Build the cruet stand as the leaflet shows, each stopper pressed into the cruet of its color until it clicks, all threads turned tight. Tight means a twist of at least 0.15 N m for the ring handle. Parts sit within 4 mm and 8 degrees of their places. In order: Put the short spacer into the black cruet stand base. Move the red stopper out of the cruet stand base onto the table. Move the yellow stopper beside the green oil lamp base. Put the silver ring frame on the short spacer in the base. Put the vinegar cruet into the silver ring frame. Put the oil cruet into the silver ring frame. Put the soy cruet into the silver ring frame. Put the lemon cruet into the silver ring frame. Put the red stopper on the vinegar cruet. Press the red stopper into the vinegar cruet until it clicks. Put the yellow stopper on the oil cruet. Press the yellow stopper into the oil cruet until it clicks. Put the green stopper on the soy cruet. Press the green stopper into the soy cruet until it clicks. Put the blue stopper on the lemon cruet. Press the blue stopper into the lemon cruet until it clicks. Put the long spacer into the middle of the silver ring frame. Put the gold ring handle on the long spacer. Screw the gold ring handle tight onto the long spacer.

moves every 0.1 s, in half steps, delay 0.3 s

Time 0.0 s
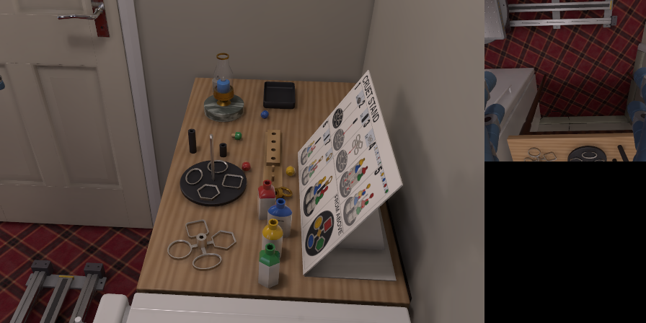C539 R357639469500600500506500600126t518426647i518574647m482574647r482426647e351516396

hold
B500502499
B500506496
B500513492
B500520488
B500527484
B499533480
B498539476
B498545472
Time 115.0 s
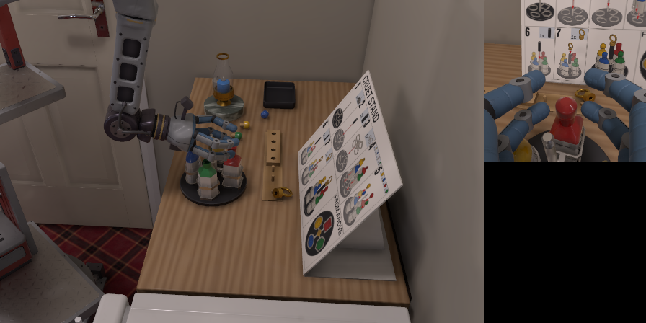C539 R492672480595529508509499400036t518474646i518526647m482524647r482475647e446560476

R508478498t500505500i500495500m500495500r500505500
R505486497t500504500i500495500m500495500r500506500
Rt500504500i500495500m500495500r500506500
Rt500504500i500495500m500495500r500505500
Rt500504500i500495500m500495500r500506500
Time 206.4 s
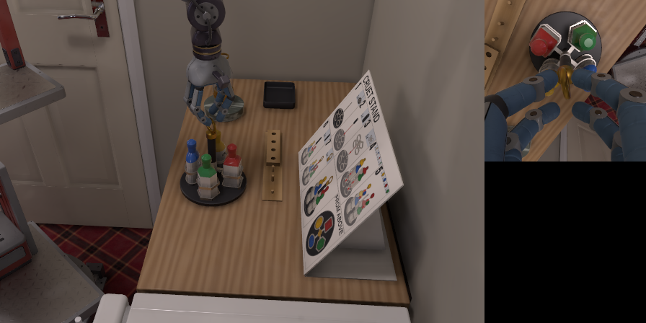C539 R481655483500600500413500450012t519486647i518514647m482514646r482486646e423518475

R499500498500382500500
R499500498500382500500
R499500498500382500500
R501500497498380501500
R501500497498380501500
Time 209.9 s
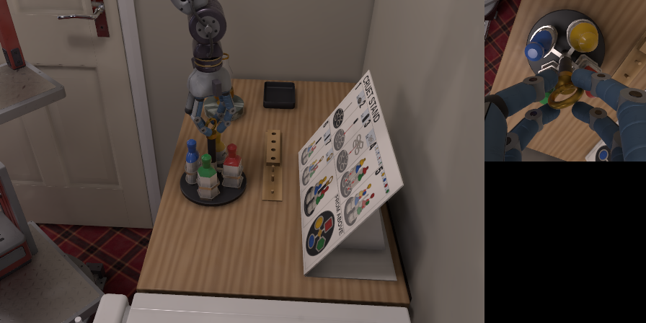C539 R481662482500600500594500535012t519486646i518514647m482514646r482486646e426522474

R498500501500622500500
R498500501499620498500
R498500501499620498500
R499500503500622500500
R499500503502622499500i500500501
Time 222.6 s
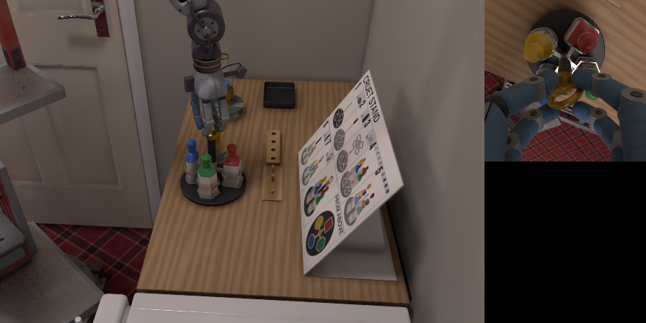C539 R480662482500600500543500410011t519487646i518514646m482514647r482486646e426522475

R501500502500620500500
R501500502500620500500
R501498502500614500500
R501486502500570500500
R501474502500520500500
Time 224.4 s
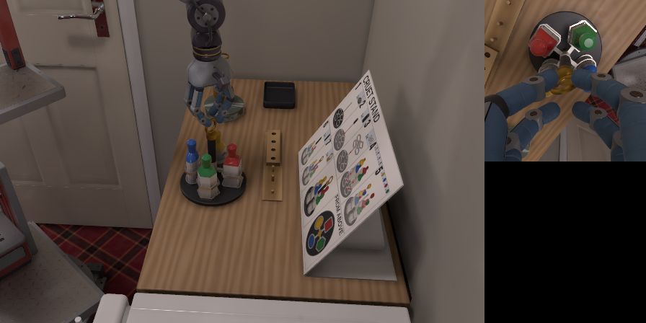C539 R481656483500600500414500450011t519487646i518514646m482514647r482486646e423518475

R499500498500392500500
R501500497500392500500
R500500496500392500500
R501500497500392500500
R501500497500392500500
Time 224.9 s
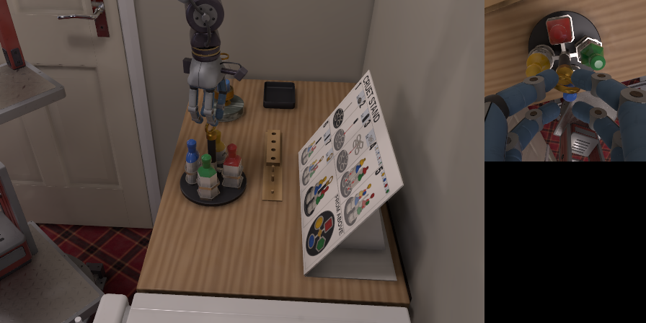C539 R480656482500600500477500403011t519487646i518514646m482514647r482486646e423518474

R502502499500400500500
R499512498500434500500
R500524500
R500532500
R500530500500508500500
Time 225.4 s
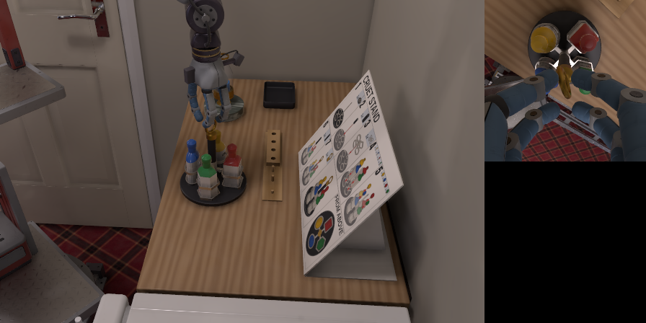C539 R480656482500600500564500423011t519487646i518514646m482514647r482486646e423518474

R498518501500544500500
R499506503500584500500
R499500503500606500500
R501500502500612500500
R501500502500612500500t499501499
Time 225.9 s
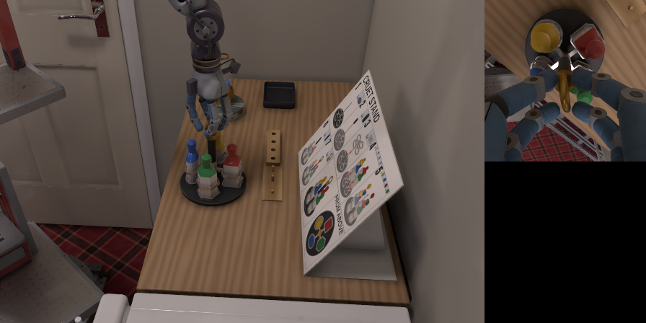C539 R480662482500600500565500424012t519486647i518514646m482514647r482486646e426522474

R501500502500612500500t499502499
R501500502500612500500
R503500501500614500500
R503500501500614500500t500503499
R502498499500604500500
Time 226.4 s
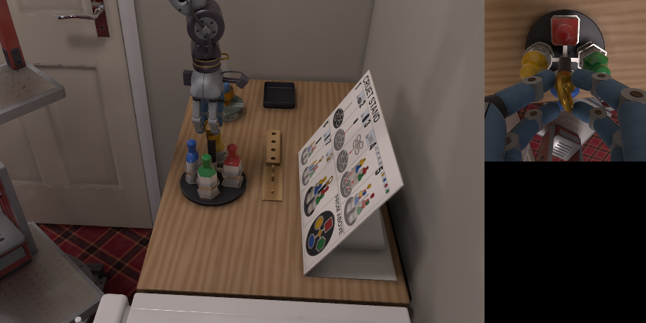C539 R480662482500600500476500403014t518484647i518514646m482514647r482486646e426522475

R500488500500564500500t501503499
R500474500500518500500t501504499
R498468501500492500500m500498499
R498472501500486500500
R500484500t499500500m500499500
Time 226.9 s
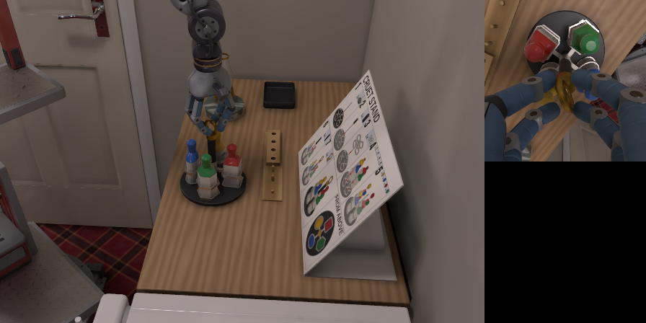C539 R481661483500600500411500455013t518485647i518514646m482515647r482486646e426522475

Rt500498500
hold
hold
Rt500499501
Rt500502501i500497500m500496500r500503500
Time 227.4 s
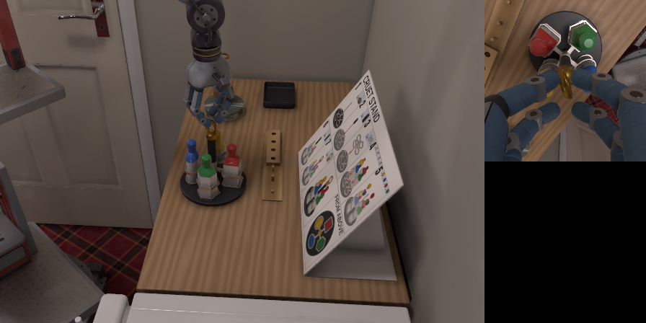C539 R481656483500600500413500450010t518487646i518514646m482514647r482486646e423518474

Rt500504500i500496500r500504500
R498500501500476500500t500504498i500494498m500493497r500506498
R497500499498430501500t500517492i500476488m500475487r500524488
R497500499498394501500t500501500i500499500m500499500r500501500
R499500498500380500500t500508497i500489495m500488495r500512495
R499500498500378500500t500502499i500496499m500495498r500505498
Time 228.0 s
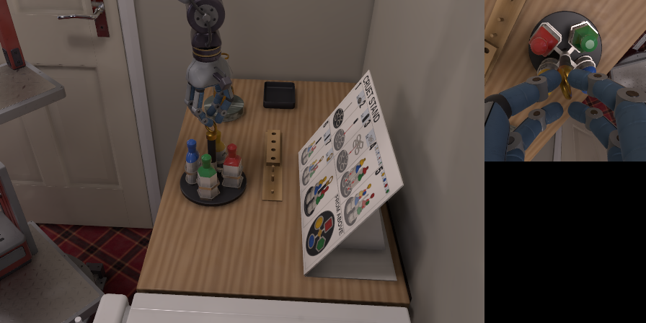C539 R480656483500600500419500441003t519490646i518509645m482509645r482491645e423518474

R500500496500376500500t500497501i500504502m500503501r500498501
R501500497500376500500t500497502m500505502r500496502
R501500497500376500500
R499500498500376500500m500502501
R501500497500376500500
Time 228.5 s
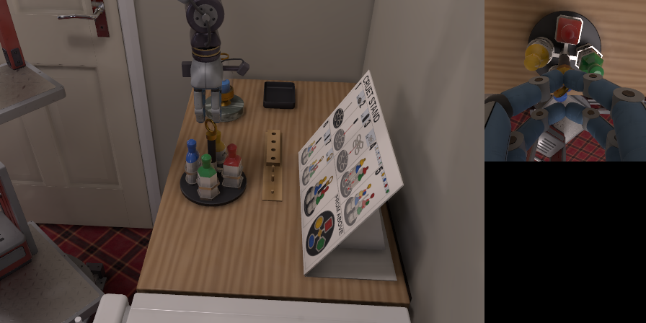C539 R480656482500600500510500401000t519491645i518506645m482507645r482493645e423518474

R501500497500378500500
R504502498498378501500
R502500499498376501500
R503500501501376502500
R503500501501376502500
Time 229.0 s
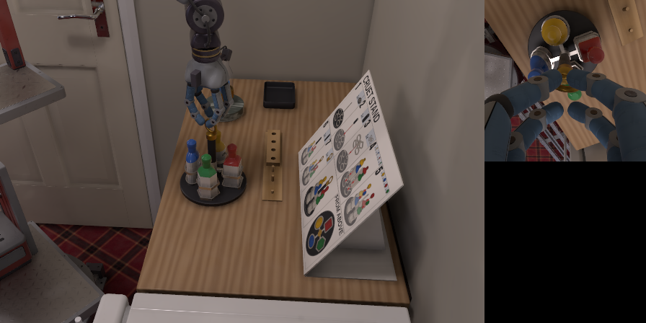C539 R480656482500600500588500452003t519490647i518509646m482510646r482490647e423518474

R503500501500376500500
R501500502500376500500
R501500502500378500500
R503502501500378500500
R501500502500376500500
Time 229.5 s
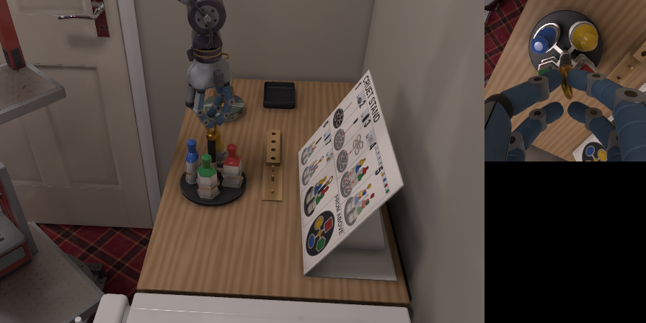C539 R481656482500600500578500563004t519490647i518509646m482510646r482490647e423518474

R501500502498376501500
R499500503498376501500
R499506503500402500500
R500518500500448500500
R500528500
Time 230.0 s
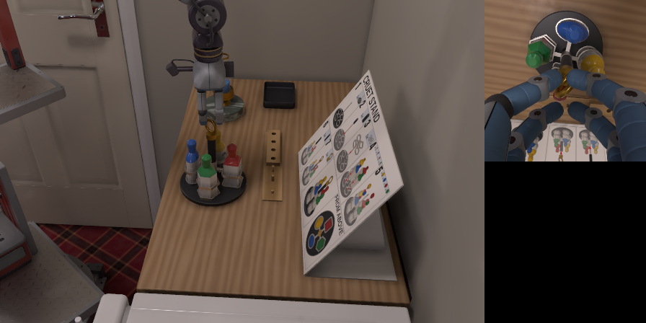C539 R481656482500600500482500598004t519490647i518510646m482510646r482490647e423519474

R500530500
R500524500500520500500
R502512499500556500500
R501504497500584500500
R501500497500596500500
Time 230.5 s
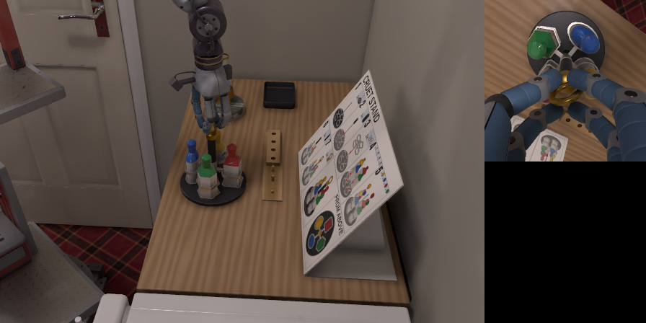C539 R481661482500600500451500587004t519490647i518510646m482510646r482490647e426521475

R501500497500586500500
R502500499499568498500
R502500499499554498500
R502500499502548499500i500500501
R502500499502548499500
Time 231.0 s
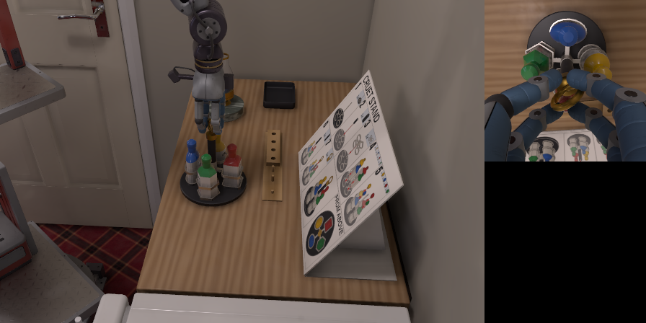C539 R481662482499600500512500599004t519490647i518509646m482510646r482490647e427522475

R502500499500548500500
R504500498500548500500r500501500
R504500498500546500500i500502501
R503500496499548498500
R503500496499548498500
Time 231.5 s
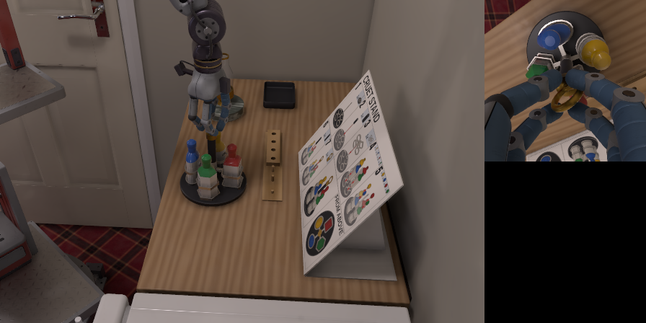C539 R481662482499600500556501583002t519490647i518508647m482510646r482490647e426522475

R503500496499542498500i500503501
R504500498500530500500
R504500498500520500500r500499500
R504500496500516500500i500504501
R503500496500516500500
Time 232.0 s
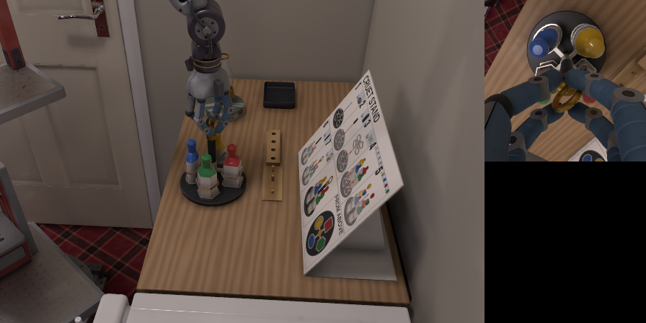C539 R480662482500600500583500556002t519490647i518508646m482510646r482491647e426522475

R500500500500498500500i500505501
hold
Rr500498500
hold
hold
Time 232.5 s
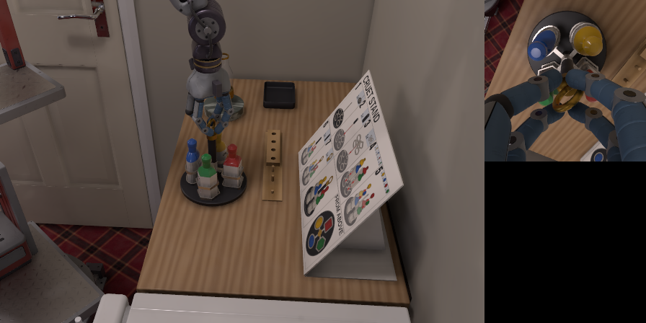C539 R480662482499600500586501551003t519490647i518509646m482510646r482492646e426522475

R502498499500496500500t500499500i500505501m500501500r500496501
R502496499500490500500t500495500i500509501m500505500r500492501
R502490499500482500500t500492500i500514501m500508500r500487501
R500482500500474500500t500490500i500518500m500511500r500483500
R497468499501468497500t500489500i500519499m500512500r500485499
R491456500500466496500t500489500i500515499m500512500r500490500
R479450497500472487500t500488500i500508500m500512500r500492500
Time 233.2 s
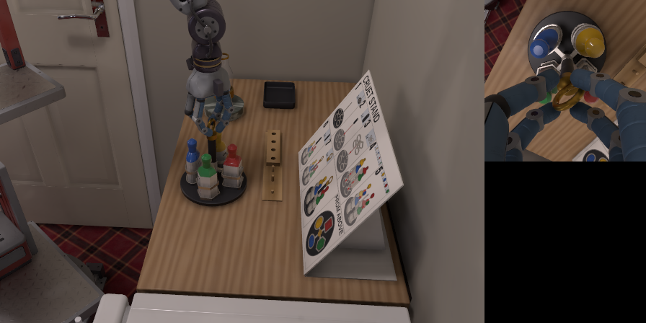C539 R480662482499600500582501557014t519486647i518515647m482513646r482485647e426522475

R465450497501480479500t500491500i500502500m500510500
R450456494503488470500m500506500r500496500
R443466493504494467500
R440474492504498467500
R446478496504500469500
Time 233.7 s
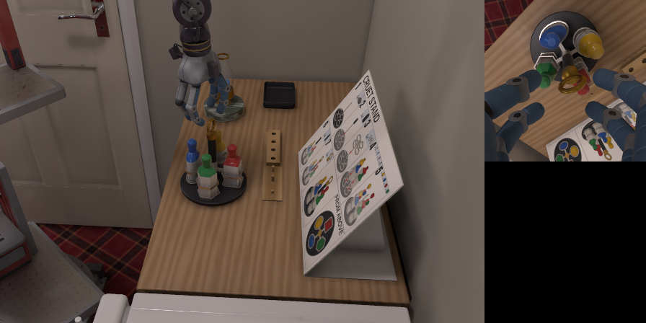C539 R478652482506600500567496574048t519471647i518534646m482529647r482470647e417512473

R455482496503500474500
R464486496504500480500
R476490496500500487500
R486492498500500491500
hold
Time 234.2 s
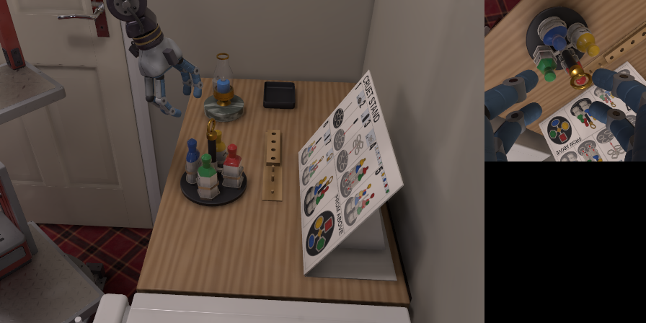C539 R464644480535594505559474577051t519467647i518534646m482533647r482467646e402500472

R497500499
hold
hold
hold
hold
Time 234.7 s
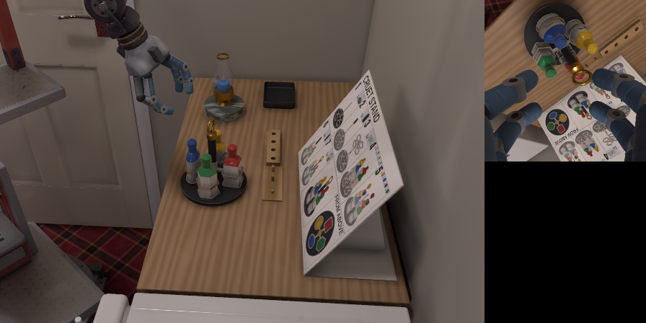C539 R461642479541591505557470576051t519467647i518534646m482533647r482467646e399498471

hold
hold
hold
hold
hold
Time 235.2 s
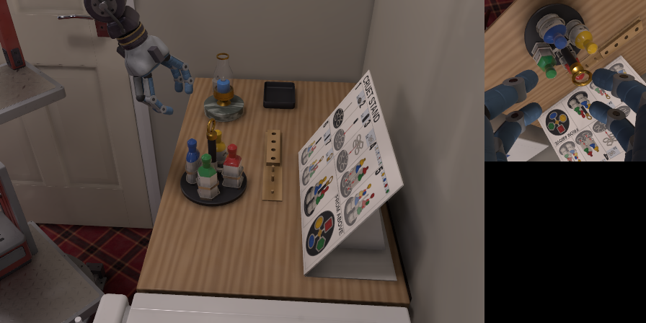C539 R461642480541591505557470576051t519467647i518534646m482533647r482467646e398498471

hold
hold
hold
hold
hold
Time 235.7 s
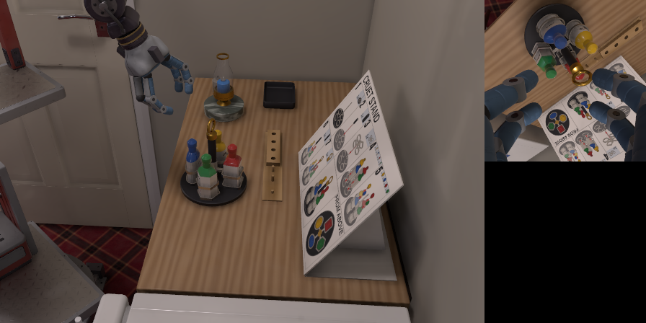C539 R461642480541591505557470576051t519467647i518534646m482533647r482467646e398498471

done
